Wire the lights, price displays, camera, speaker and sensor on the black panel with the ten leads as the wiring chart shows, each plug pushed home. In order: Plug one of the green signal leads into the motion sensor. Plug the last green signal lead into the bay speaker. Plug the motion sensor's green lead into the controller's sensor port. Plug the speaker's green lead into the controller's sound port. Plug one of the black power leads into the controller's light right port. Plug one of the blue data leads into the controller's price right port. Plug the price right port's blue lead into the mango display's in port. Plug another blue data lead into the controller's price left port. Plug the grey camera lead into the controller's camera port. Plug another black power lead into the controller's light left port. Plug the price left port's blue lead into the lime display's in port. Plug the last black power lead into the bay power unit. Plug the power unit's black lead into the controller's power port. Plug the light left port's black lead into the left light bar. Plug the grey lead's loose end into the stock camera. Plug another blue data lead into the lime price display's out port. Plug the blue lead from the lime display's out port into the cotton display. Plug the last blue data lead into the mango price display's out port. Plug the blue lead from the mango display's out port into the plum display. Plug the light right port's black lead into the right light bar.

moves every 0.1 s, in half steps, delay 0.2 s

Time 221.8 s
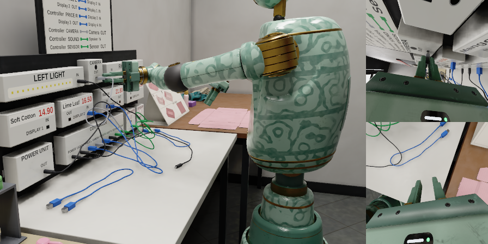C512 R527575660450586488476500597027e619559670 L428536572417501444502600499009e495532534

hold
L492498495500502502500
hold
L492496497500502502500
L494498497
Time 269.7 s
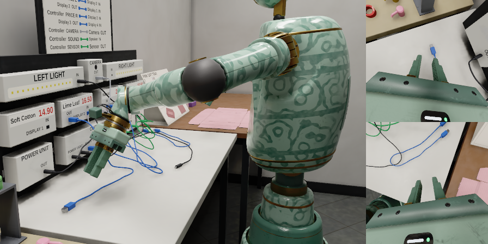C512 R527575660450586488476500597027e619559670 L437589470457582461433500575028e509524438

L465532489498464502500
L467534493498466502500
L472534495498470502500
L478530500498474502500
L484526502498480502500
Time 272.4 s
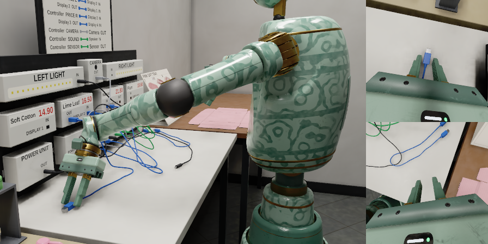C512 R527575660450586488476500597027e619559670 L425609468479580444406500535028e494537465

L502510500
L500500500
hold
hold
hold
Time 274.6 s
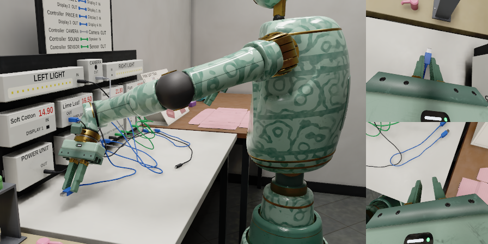C512 R527575660450586488476500597027e619559670 L425599468479580444406500535015e494532461

L499430512500522500500
L498418518500530500500
L500424520500534500500
L498432522500538500500
L498444522500538500500
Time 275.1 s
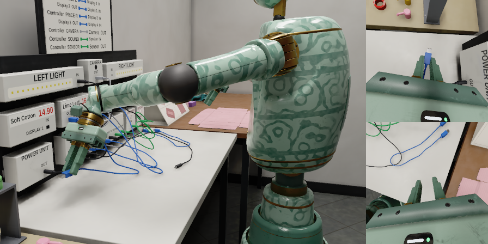C512 R527575660450586488476500597027e619559670 L424586471469580448414500551015e496527455

L498452524500538500500e514476475
L498458526500538500500
L498464526500536500500
L498468524500536500500
L496472524500538500500
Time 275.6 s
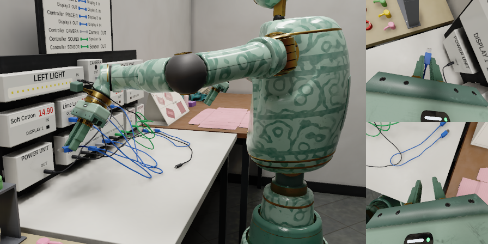C512 R527575660450586488476500597027e619559670 L423572477453580462437500577015e500521448

L496476526500538500500
L496478526500536500500
L495480528500536502500
L495484528500538502500
L493488527500538500500
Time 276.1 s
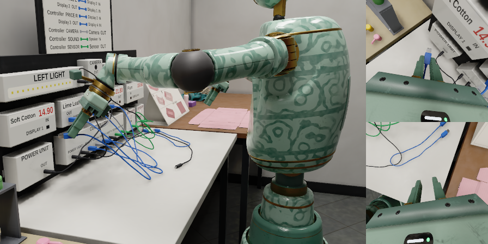C512 R527575660450586488476500597027e619559670 L422565484443580479466501594015e504519443

L491488529502538500500
L489492529502538500500
L489494529500538500500
L487498531500536502500
L483502533500534502500
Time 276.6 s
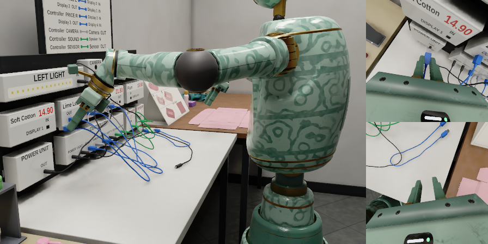C512 R527575660450586488476500597027e619559670 L420563492439580500501500600015e506519441

L481506530500530500500
L475512530502522500500e482502518
L473516528502512500500
L482510518500506500500
hold
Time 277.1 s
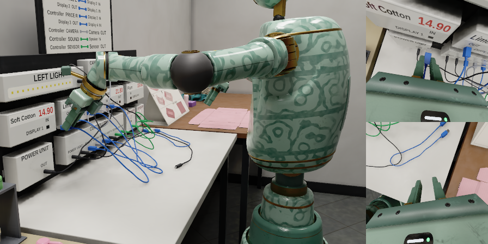C512 R527575660450586488476500597027e619559670 L414565500441579516526500596015e503520444

hold
hold
hold
hold
L498498498
L494496495
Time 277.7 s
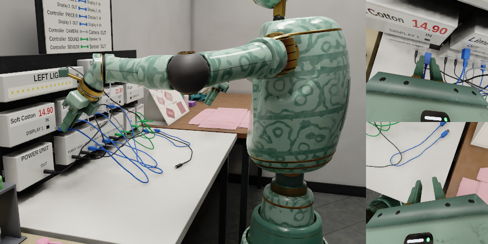C512 R527575660450586488476500597027e619559670 L413566502442579517528501596015e501520446

L492496495
L490496495500498502500
L490496495
L490496497
L490496499
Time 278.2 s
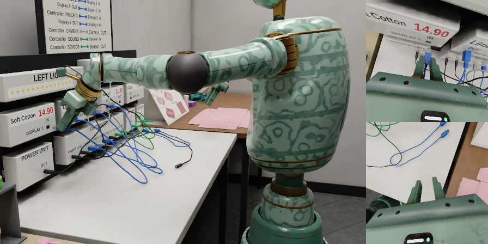C512 R527575660450586488476500597027e619559670 L411565501441579516527501596015e501520447

L488498501
L490498503
L490498503
L490498501
L490498503
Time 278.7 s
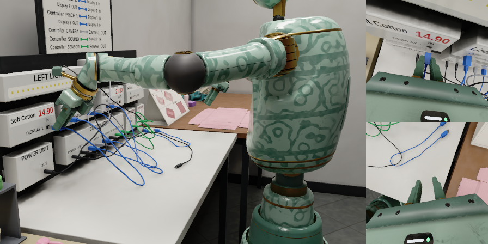C512 R527575660450586488476500597027e619559670 L408565501441579516527501596015e500521448

L490498503
L488498503
L485498505
L485498505
L482498504
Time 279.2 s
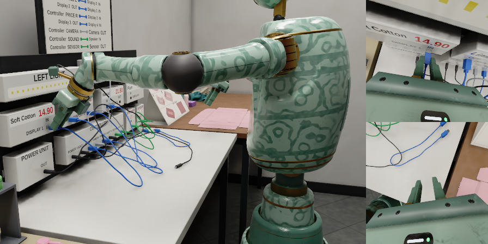C512 R527575659450586488476500597027e619559670 L406565501441579516527501596015e498521451

L480498504
L479498506
L477498506
L473498506
L494504501500500500500
